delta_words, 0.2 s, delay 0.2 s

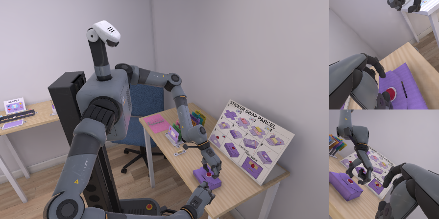R 134 740 533, 47 74 48, 50 -67 54, 17, tips 17 23 107, 26 70 109, 6 44 75, -13 41 67. L 197 806 711, 7 99 -9, -56 12 82, 17, tips 17 -23 108, 26 -70 109, 6 -44 75, -13 -40 67. Base. Camera 852, -2 50 86, 100 5 0

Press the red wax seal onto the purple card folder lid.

R right 0 open 1t500500500i500500500m500500500r500500500 L right 4 down 12 near 8 tipnear 6 tipright 4t500500500i500500500m500500500r500500500 B500500500
